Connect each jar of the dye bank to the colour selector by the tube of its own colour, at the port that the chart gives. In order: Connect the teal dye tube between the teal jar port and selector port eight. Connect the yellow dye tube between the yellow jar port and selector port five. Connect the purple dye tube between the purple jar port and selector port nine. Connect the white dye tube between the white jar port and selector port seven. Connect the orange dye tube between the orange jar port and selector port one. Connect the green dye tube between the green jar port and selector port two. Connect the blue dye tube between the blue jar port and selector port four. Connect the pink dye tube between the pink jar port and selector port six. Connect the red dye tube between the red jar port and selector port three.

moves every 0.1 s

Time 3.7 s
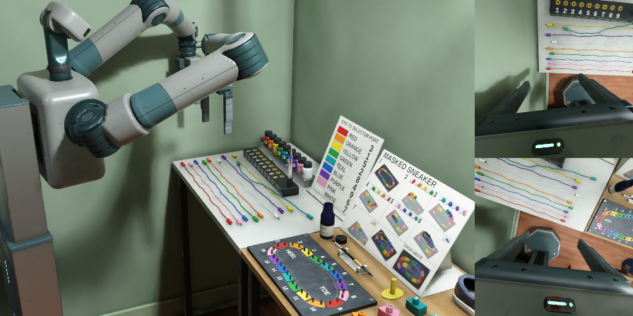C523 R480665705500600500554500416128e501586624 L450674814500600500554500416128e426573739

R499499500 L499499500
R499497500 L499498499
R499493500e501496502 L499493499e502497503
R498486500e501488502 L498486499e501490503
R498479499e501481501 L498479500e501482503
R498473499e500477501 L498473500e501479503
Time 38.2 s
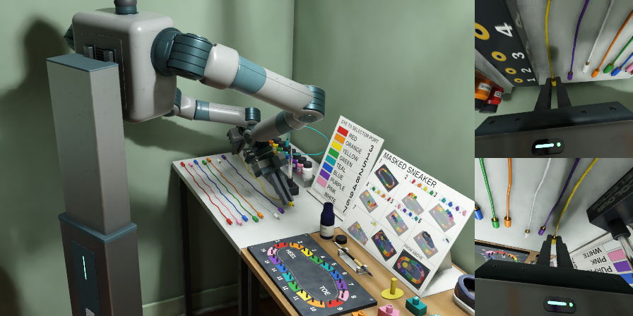C523 R542740719543580459576492565013e551640689 L494740838476578557411505456012e431665781

R482469517524509495500 L497467494492487483500
R480473518526510495500 L497469496491486481500
R481476519527511495500 L497471497491485480500
R481477520528512495500 L497473498491485480500
R481478522528512496500 L497474497491485480500
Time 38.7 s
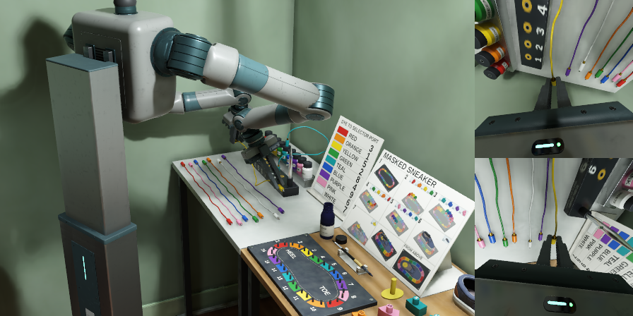C523 R534728728546588487583463542013e557636681 L493727837491590542427522435012e418668788

R480478522527513497500 L497474497491485480500
R480477524527513498500e500505494 L498474497490485479500
R480475525527514498500 L499473498491485479500
R481473528527515500500 L499471498491485479500
R481471529526515502500 L500469498491485479500
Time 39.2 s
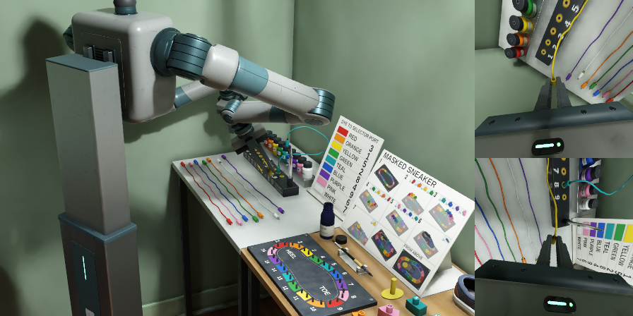C523 R525718740548587514587451504013e557639678 L493715836513595529453531417012e407673789

R483468532525516503500 L501467498490485479500
R483467534525516504500 L503466498490485479500
R485466536525516506500e494506507 L506465498491485479500
R486465538525516507500e493505510 L509464499491485479500
R490463540524517507500e493505512 L512463500491485479500
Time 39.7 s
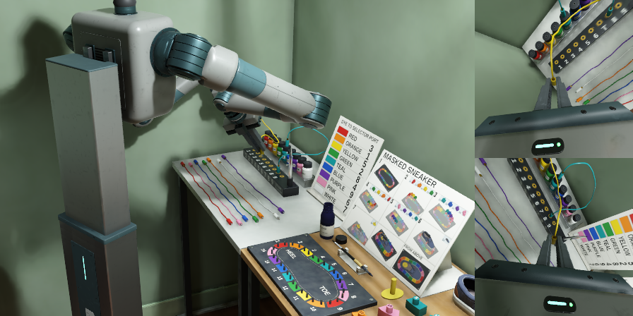C523 R519703756547581534587465465013e554642680 L496700835538590521485528405012e402677786

R493464542524518507500e490506515 L517462502491486479500e511505487
R498465546523518507500 L525463505491486479500
R504468549523519507500 L534465508491486479500
R514476553522519505500 L547470513491487480500
R522488555520519502500e483509522 L558478516491488481500
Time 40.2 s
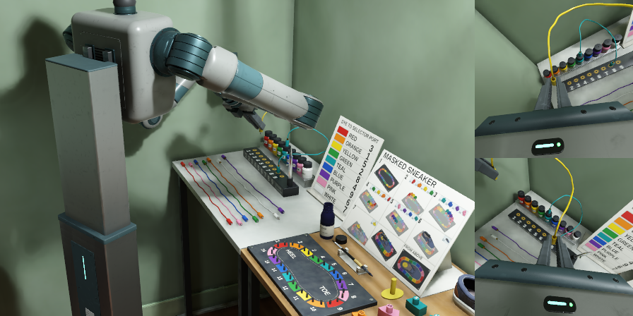C523 R521690778551572546573491433013e549645688 L511685839561577519512514402012e411677781

R525509554516518500500e479512524 L564493514492490484500
R523528551512515498500e474517524 L562509509494492487500
R516547542508512498500e469523522 L551526502496495490500
R508558533504508497500e466525520 L538538495497497493500
R500564525502505498500e465526517 L525548489498499496500
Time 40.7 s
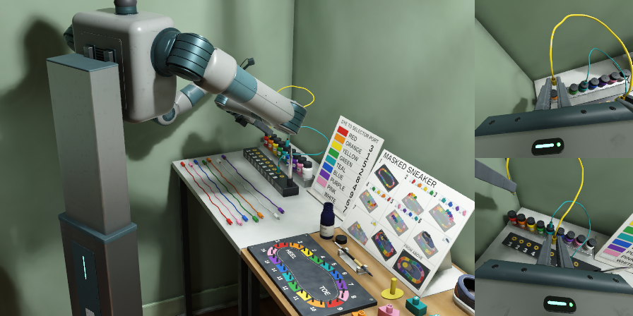C523 R529706798562565544557500418013e537653699 L535693842571568518523501403012e425673776

R496564521501503498500e465524516 L517553486499500497500
R495557515500502499500 L510552487
R496546510 L506547489
R497531506 L503534492
R497520502 L501522495
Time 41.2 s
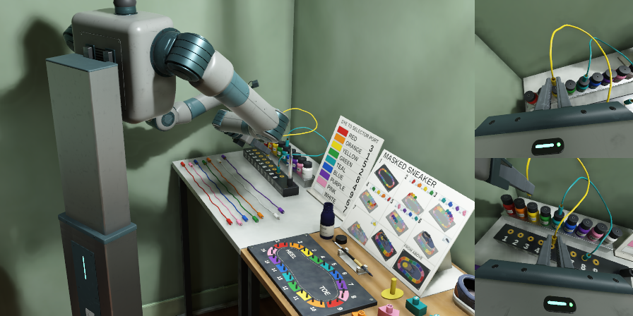C523 R528728805565564542555500416013e524662704 L539714837573566517523500403012e425676770

R499509500 L500511497
L499504498500500500500
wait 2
R499499499
hold
R499500499 L499499499
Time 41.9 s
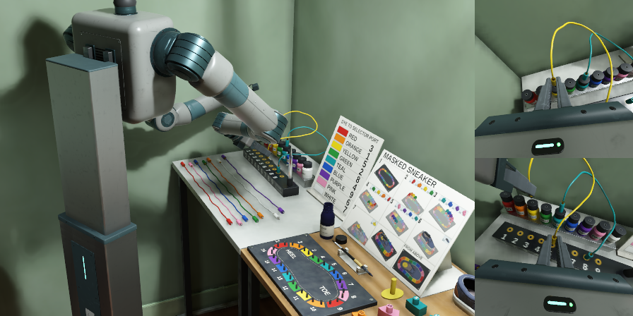C523 R527729805564564542555500417013e523663704 L539716837573567517523500403012e425676770

R499502499 L500502499
R499504499 L500504498
R499506499 L500506498
R499507499 L500507498
R499508499 L499508499
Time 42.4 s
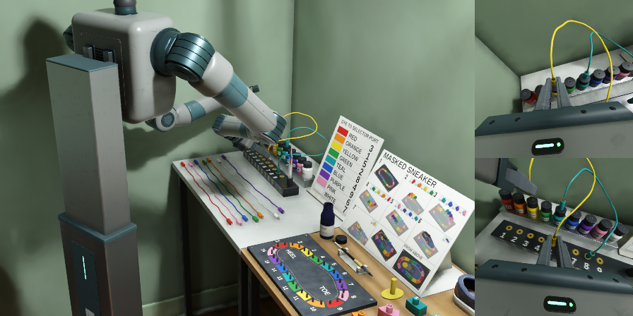C523 R527732805564564542555500416013e521664704 L539718837573567517523500403012e425677770

R499508500 L499508499
R499509499e495501503 L499509499
R499513499500500500500e495501503 L499512500
R500517499 L500514500
R500519499 L500515500
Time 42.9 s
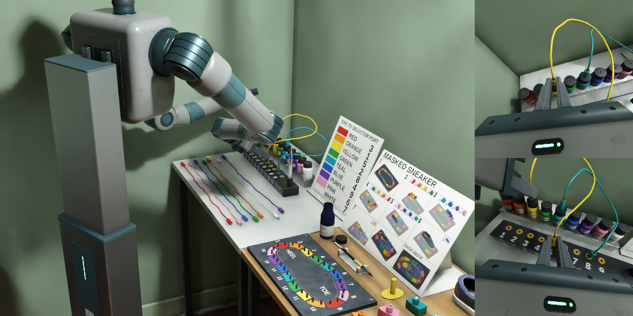C523 R527733805567561544555500416013e520664705 L539720836574565518523501403012e425676770

R499520498 L500514500
L500513500
R497518496
R496515496 L499508499
R496510496 L499504499
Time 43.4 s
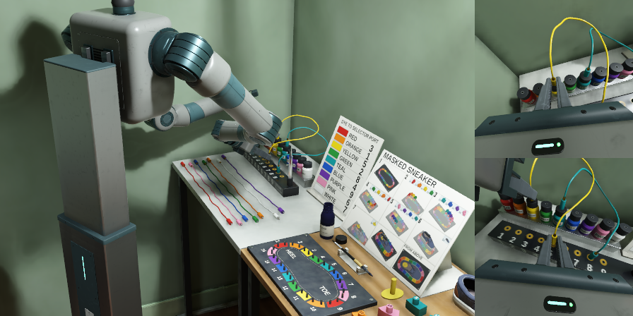C523 R528734806567560544555500416013e519665705 L539721837574565517523500403012e425676770

R496506496 L499501499
R496503496 L499498499
R495502496 L499497499
hold
hold
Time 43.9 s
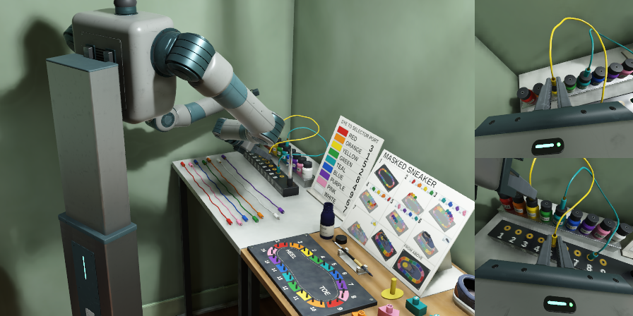C523 R528734806566562543555500416013e520665705 L540721837573567517523500403012e425677770

hold
hold
R497506497
R499511499
R499515499
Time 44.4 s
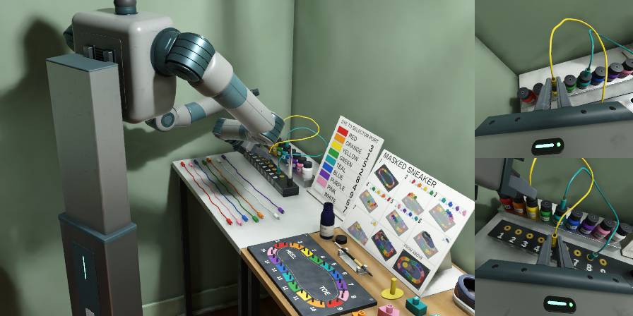C523 R528734806566562543555500416013e520665705 L539721837573567517523500403012e425676770

R498517499
R496517498
R496518497 L499497499
R496518497
hold
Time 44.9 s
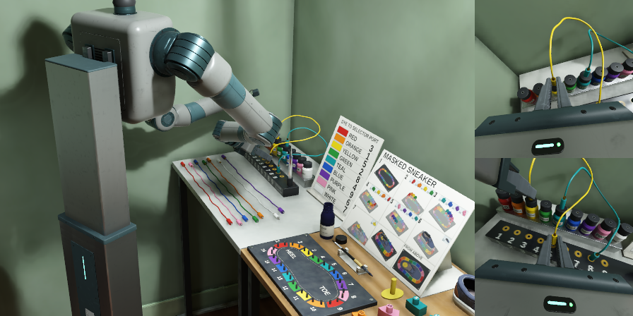C523 R529735806567560543554500416013e518665705 L539721837573567518523501403012e425676770

R495512497
R495507497
R495502497e505496500
R495498497
R495497497
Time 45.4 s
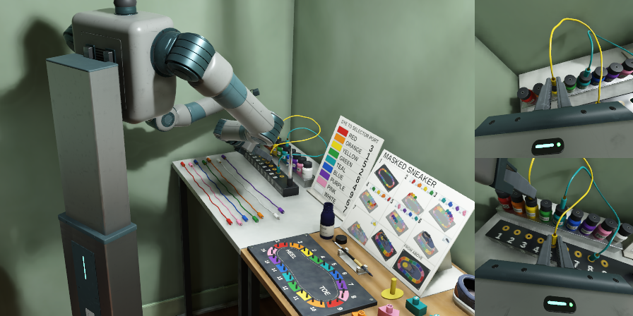C523 R529735806566562543555500416013e520665705 L540721837572567517523500403012e425676770

hold
hold
hold
hold
hold
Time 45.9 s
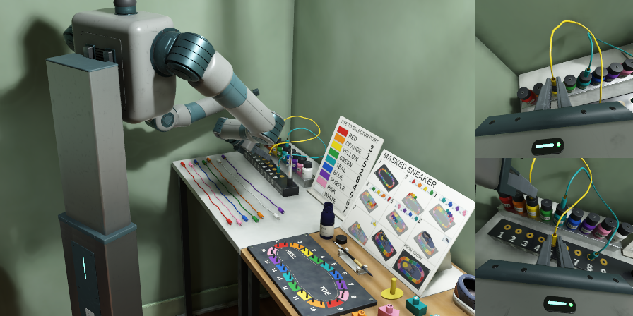C523 R528734806565563542555500416013e520664705 L539721837573567517523500403012e425676770

hold
R499497499501500499500
R499495498502500498500
R499494498504500494500
R500494498506500490500
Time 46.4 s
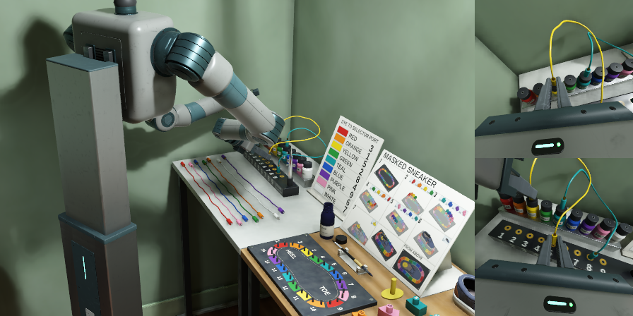C523 R528733805566561544555500416013e520665704 L540721837572567517523500403012e425676770

R499496499509500486500
R499497499510500485500
R498498498510500486500
R498498498508500488500e485507504
R498499498506500491500
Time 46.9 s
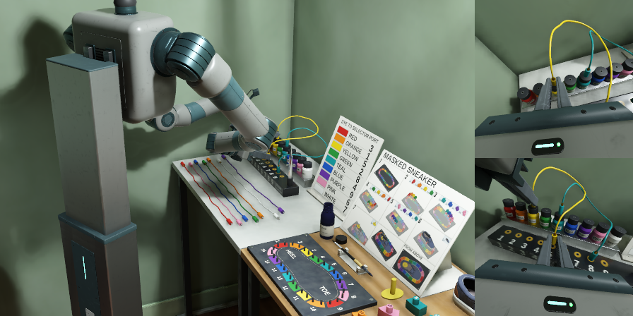C523 R528733805577540550555500416013e514669704 L539721837572567517523500403012e425676770

R499499499504500494500
hold
hold
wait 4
R500498498
hold
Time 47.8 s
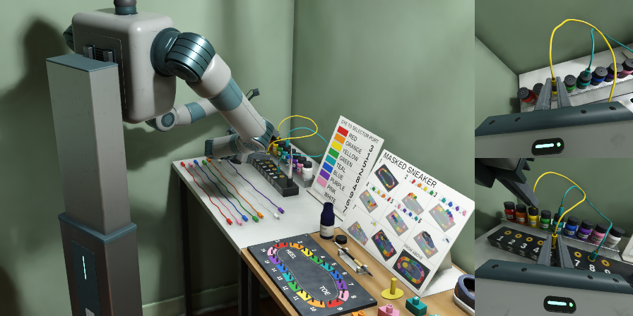C523 R528733805579534552555500416013e512670705 L540721837572567517523500403012e425676770

hold
hold
R499501499
R499504499
R499506499
R499507499
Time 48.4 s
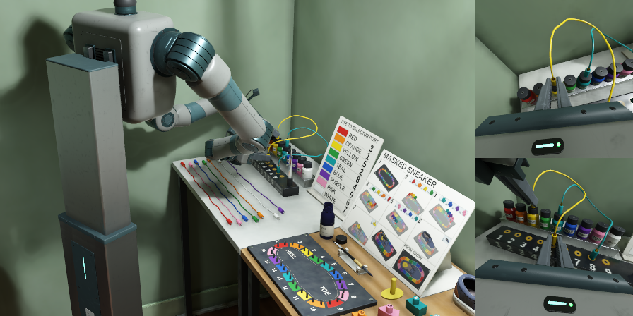C523 R528734805579534552555500416013e511671705 L540721837572567517523500403012e425676770

R499508499
R499511498
R499512498
R499512498
R500511498
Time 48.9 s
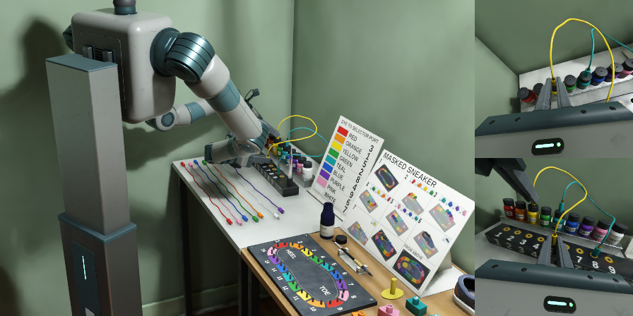C523 R528736805579532552555500416013e508672705 L539721837573567517523500403012e425676770

R500510498
hold
hold
R500507498
R500504498
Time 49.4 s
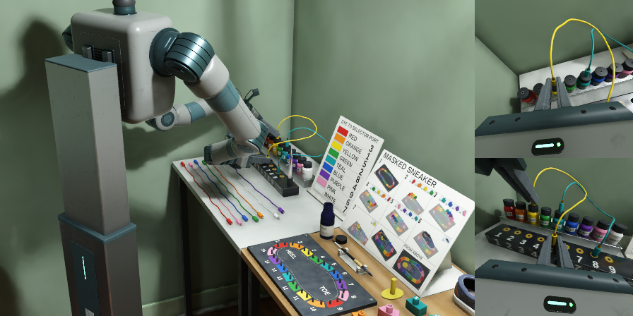C523 R528736805580531552555500416013e507672705 L539721837573567517523500403012e425676770

R500501498
R500499498
hold
R499498499
hold
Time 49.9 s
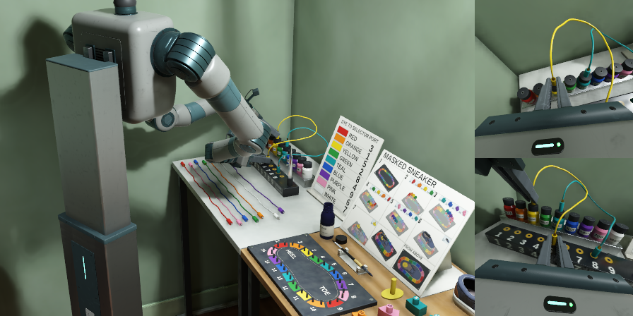C523 R528736805579534552555500416013e509672704 L539721837573567517523500403012e425676770

hold
hold
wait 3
R499498498500500500510 L499498499500500500510
R499498498500500500509 L499498499500500500509
hold
